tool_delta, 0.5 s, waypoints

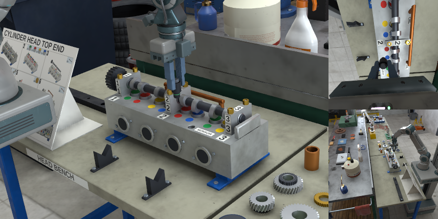R -15 489 1184, -1 100 0, 71 1 71, 23. Base. Camera 712, -4 43 90, 100 9 0

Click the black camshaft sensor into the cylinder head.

R450491557500500500477
